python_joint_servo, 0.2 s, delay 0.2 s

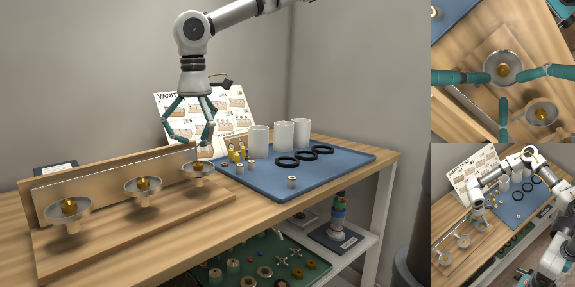R joints 90 32 -111 89 -91 69 135, 519 -86 147, 0 0 -100, -21 98 0, 41, tips 0 -26 168, 24 14 167, -23 13 167. Torso joints 514. Base. Camera 36 349 369, 66 -69 -30, -73 -68 -3
arm.servo_j([1.563, 0.555, -1.936, 1.551, -1.580, 1.201, 2.363])
arm.gripper.move(0.041)
arm.move_thumb(0.000, -0.026, 0.168)
arm.move_index(0.024, 0.014, 0.167)
arm.move_middle(-0.023, 0.013, 0.167)
torso.move(0.514)
base.move(0.000, 0.000, 0.000)

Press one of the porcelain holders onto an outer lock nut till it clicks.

arm.servo_j([1.574, 0.556, -1.930, 1.554, -1.570, 1.215, 2.359])
